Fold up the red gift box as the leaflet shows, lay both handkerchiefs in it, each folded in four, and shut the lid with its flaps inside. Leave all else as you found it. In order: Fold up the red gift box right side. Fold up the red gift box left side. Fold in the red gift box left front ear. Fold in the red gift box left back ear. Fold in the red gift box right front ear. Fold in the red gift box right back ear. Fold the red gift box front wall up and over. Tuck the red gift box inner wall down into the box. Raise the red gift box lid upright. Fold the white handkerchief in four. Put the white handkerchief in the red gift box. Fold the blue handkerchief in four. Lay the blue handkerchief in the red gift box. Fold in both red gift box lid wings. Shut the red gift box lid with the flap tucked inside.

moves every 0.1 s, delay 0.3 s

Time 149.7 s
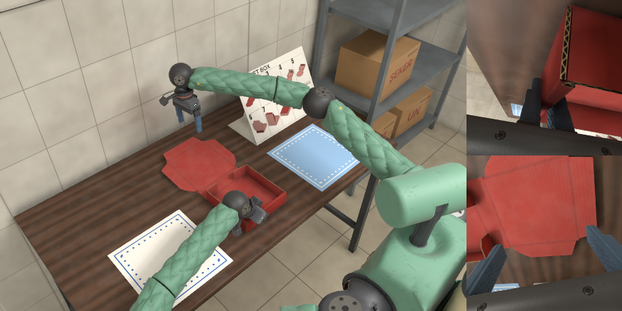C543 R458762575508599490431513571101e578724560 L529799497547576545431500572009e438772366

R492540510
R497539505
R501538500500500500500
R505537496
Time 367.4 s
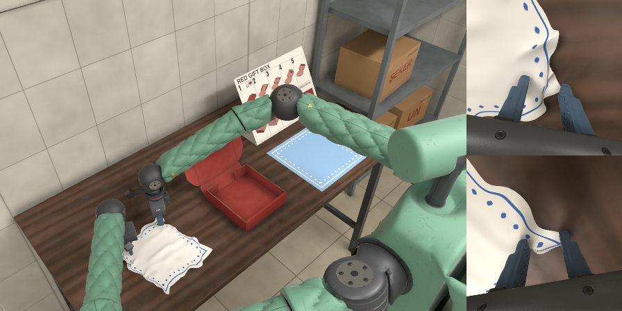C543 R434805494500600500470500595038e548701531 L409805456500600500409500458037e443732335

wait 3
R502499499500500500494 L502499500500500501495
R502499498500500500490 L503499501500500501490
R502499497500500500490 L504499501500500500490
R502499498501500500494 L504499501500500500497
R502499498 L503499501
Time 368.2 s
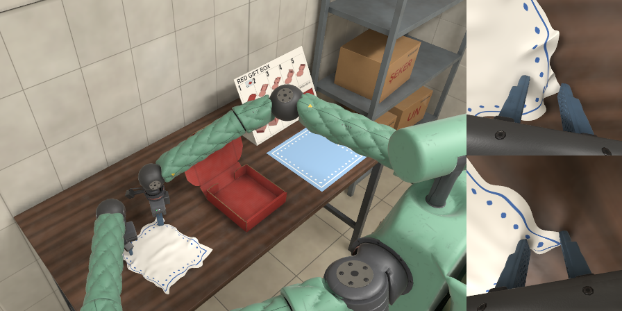C543 R435805494500600500470500595038e548701531 L410805456500600500409500458036e443732335

R502499498500500500497 L503499501500500500496
R502499497 L504499501
R502499498500500501496 L504499501500500500496
R502499497 L504499501
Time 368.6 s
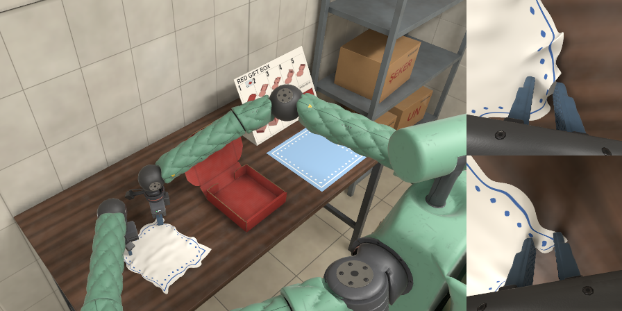C543 R435805493500600500470500595021e547701530 L410805457500600500409500458021e443732335

R502499498500500500496 L504499501499500500496
R502499498500500500500 L504499501
R502499498 L503499501
L503499501
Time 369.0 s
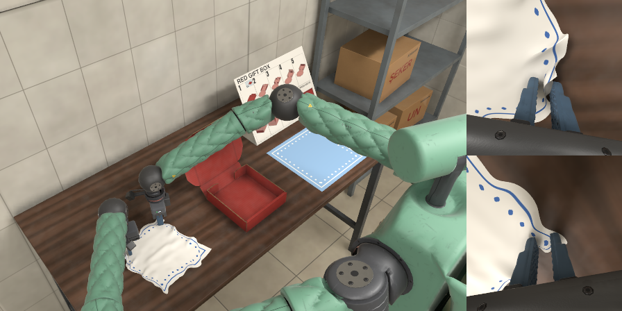C543 R435805492500600500470500595013e547701530 L411805457500600500409500458013e443732335

hold
hold
hold
R502498500 L503499501500500501495
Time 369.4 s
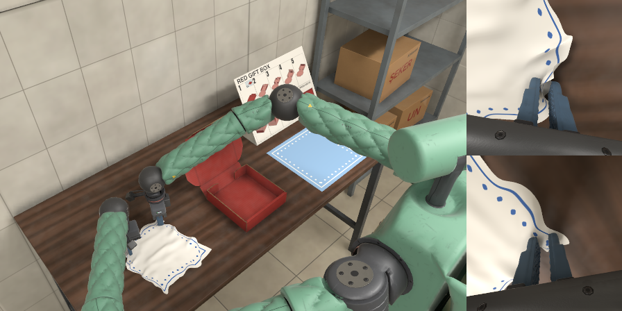C543 R435805492500600500470500595013e547701530 L412805458500600499409500458013e442732336

R502496500 L505499501500500501494
R501495500 L506499502500500500494
R501495500500500500517 L506499502
R502496500500502500500 L504499501500500500495
R502496501500504500529 L503499500
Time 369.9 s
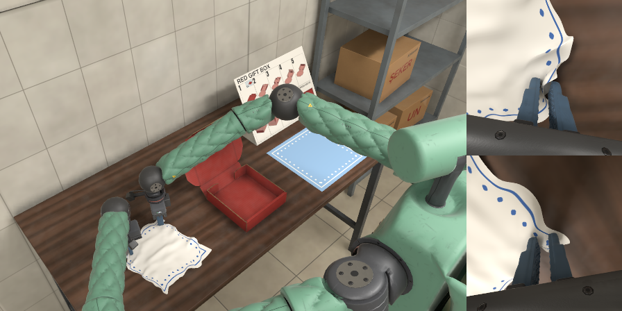C543 R435805492500600500470500595013e547700530 L413805458499600499409499458004e442732336

R503497501500505500500
R503499500500504500500
R503501500
R502502500500501500500
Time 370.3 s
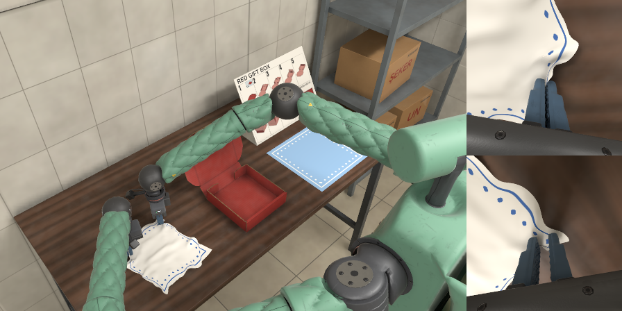C543 R435803492500600500473500596013e547700530 L414805458500600500409499458002e442733336

R502502500
R501502500
R501501500
hold
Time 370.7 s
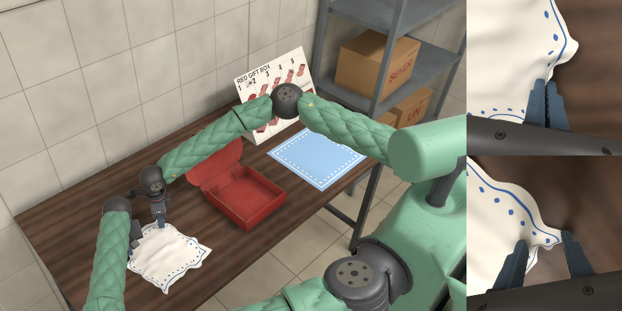C543 R436805492500600500476500597042e548700531 L414805458500600500409499458002e442733336

hold
R502500499500500501495
R502500498500500501490
R502500497
R502500497500500500497
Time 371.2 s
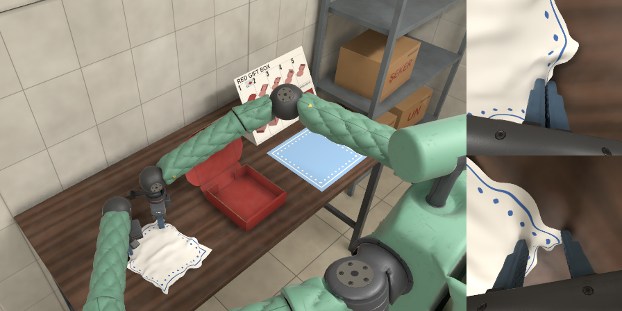C543 R436805492500600500476500597042e547700530 L414805458500600500409500458002e442733336

R502500497
R502500497500500500496
R502500497
R502500497500500500496
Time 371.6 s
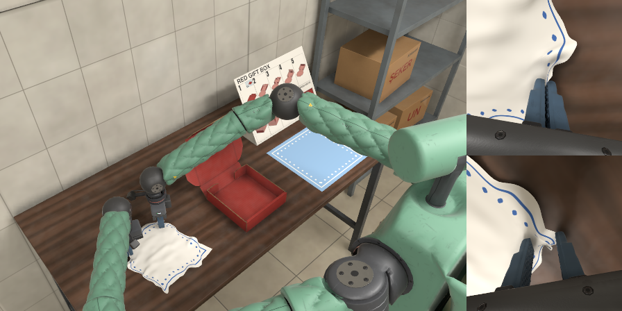C543 R436805491500600500476500597029e547700530 L414805458500600500409500458002e442733336

R502500497
R502500497500500500496
R502500497
R502500497500500500496
